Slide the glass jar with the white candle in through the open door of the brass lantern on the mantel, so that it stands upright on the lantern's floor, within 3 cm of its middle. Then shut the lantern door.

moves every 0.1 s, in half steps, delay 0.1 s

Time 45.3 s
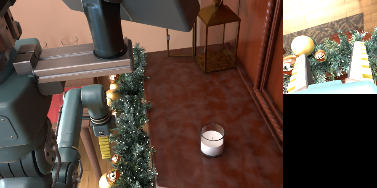C540 R449711429500600500493500600092e434658356

hold
R494490501497494494500
R486474501493486487500
R484452503492474477500
R486434503488460470500
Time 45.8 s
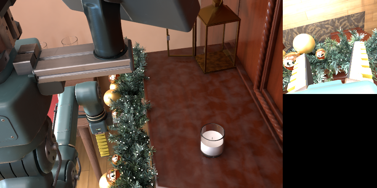C540 R447707430507600497486504599092e433657357

R497420507488448468500
R514416511486440468500
R537424511484436470500
R551432510481436475500
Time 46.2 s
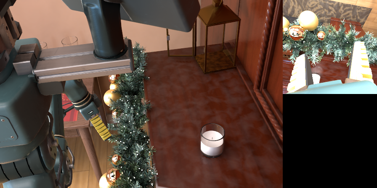C540 R450688432534594497446522581092e430653362

R565442508478436480500
R575450508476434482500
R582460502472434483500
R585466498468436484500
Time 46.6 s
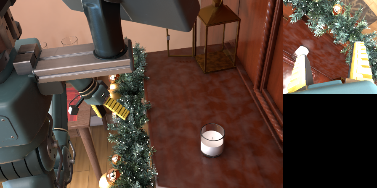C540 R465677433547588500420543542092e432650363

R589472495467438486500
R590480491465438486500
R587484487465438486500
R584490484463440487500
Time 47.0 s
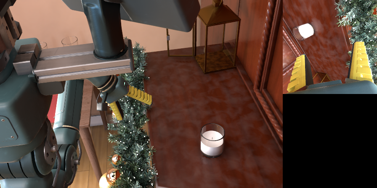C540 R484672431554584502417554490092e436649362

R582496482461442487500
R580502480459442488500
R573508480459440488500
R568514481459440488500
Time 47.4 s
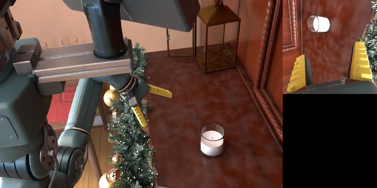C540 R499672427560580502433551447092e438649362

R564520482459442488500
R558528483459442488500
R552536484459442488500
R546542483459442488500
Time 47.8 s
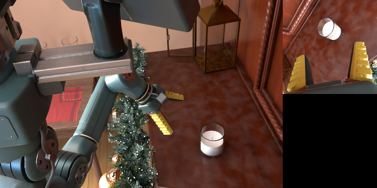C540 R513676423565576505468533411092e440650358

R540548484461444487500
R532550486465448486500
R524544487473458489500
R516532489482470491500
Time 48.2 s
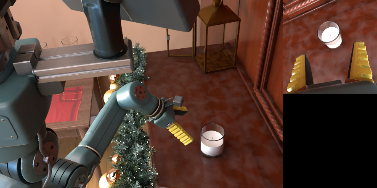C540 R521687419568572511511505401092e440653353

R507518495491482494500
hold
R500502500
hold
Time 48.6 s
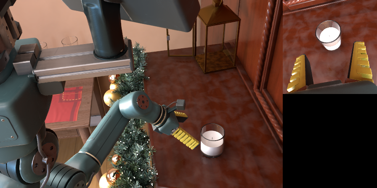C540 R522689418569571514519500402092e439654351

hold
R508510500
R523528502
R538548505
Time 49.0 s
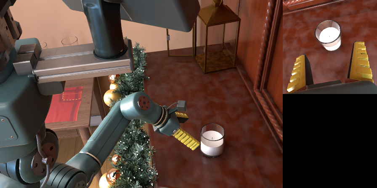C540 R524691418569571514519500402092e439654351

R548560505
R550558507
R546548507
R538536507
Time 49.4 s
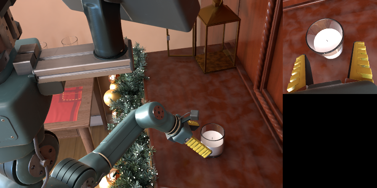C540 R535704420569571513519500402092e445658358

R530526506
R517514505
R506504501
hold
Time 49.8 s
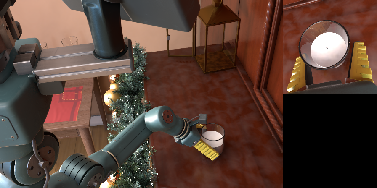C540 R539707421569571514519500402092e448659360

R500500500500500500463
hold
R500502500
hold
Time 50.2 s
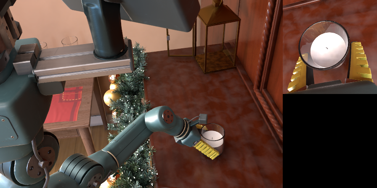C540 R539708421569571514519500402075e448659360

hold
hold
hold
hold
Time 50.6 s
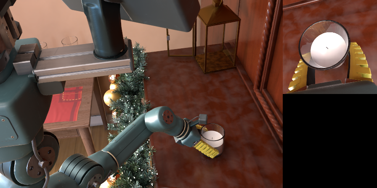C540 R539708421569571514519501402074e448659360

R499488496
R497472493
R494450491
R492440491
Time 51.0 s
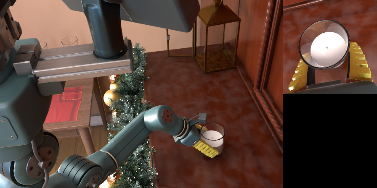C540 R539704419569571513519500402074e447658359

R489436488
R490436490
R492448491
R495464495
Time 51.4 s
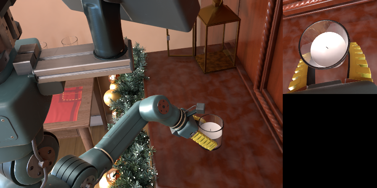C540 R536692417569571514519500402074e445655356

R498482498498500500500
Re500524502
hold
hold
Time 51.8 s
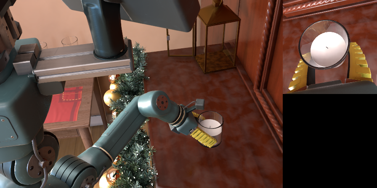C540 R536689416569571513519499402074e445655356

Re498514498
B500504500
B500512500
R500496502 B500521500
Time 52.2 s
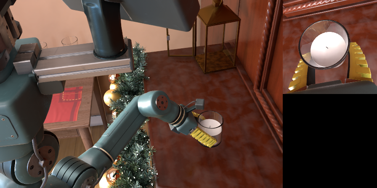C540 R536689417569571513519499402074e445656357

B500529501
B500536501
B500543501
B501550501
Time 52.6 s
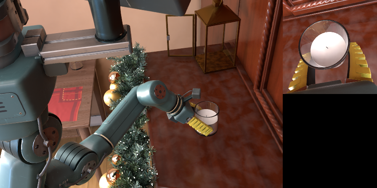C540 R534689433569571513519499402074e443656373

B501556501
B500561501
B500565501
B501568501
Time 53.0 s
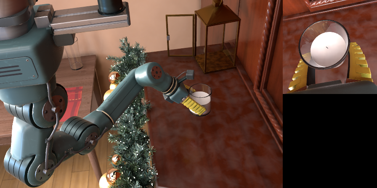C540 R533689456569571513520499402074e442656392

B501570501
B501571502
B501571502
B500570501
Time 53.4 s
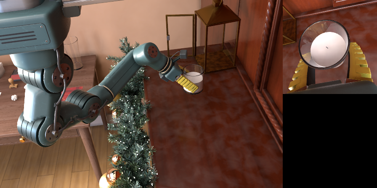C540 R530689491569571514520499402074e440656430

B501568501
B502565501
B501561501
B500556501
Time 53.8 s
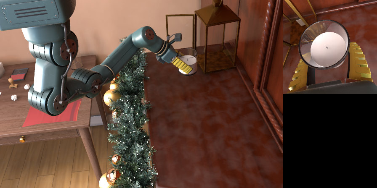C540 R528688517569571514520499402074e438656452

B501551501
B501544501
B500537501
B501530501
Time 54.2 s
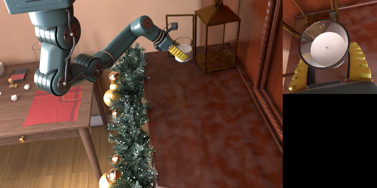C540 R527688538569571514521499402074e437656474

R500498500502500498500 B501522500
B500514500
hold
hold
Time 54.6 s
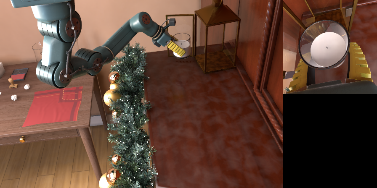C540 R526689547569571514521500402074e436656485

hold
hold
hold
R518504499
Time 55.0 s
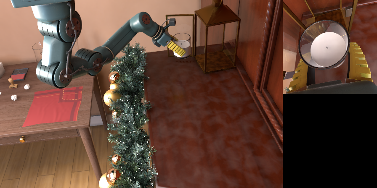C540 R526689546569571514521500402074e436656484

R536512497500502500500
R553518498
R559522501502502500500
R560526505
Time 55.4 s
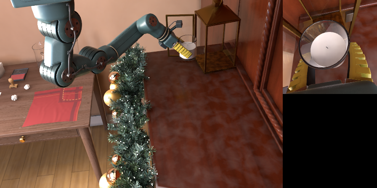C540 R536693546569571514519500402074e441656489

R554528508
R551528510
R549528511
R547524513
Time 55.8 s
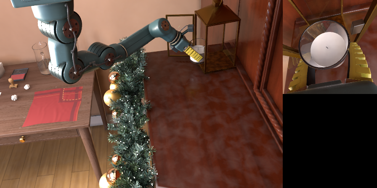C540 R548700548569571514519500402074e449656495

R545520514
R545512514
R545504512
R539500513
